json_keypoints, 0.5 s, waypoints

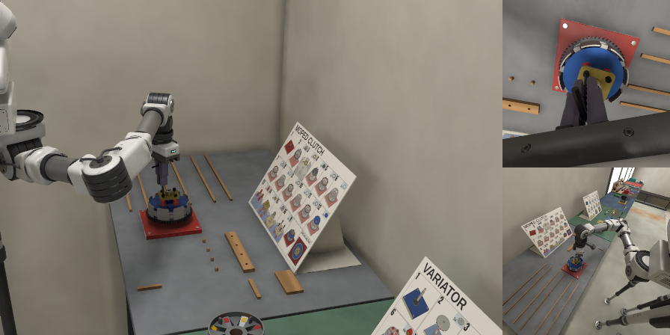R 605 11 151, 0 0 -100, -43 90 0, 4. Base. Camera 347 -1602 903, 28 87 -40, 95 -30 3
{"arm": {"points": [605.1, 11.2, 271.2, 610.0, 0.0, 151.2, 599.5, 22.1, 151.2]}, "base": [0.0, 0.0, 0.000]}

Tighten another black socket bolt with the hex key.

{"arm": {"points": [605.1, 11.4, 267.7, 609.0, 2.1, 147.7, 600.4, 20.2, 147.7]}, "base": [0.2, 0.0, 0.000]}
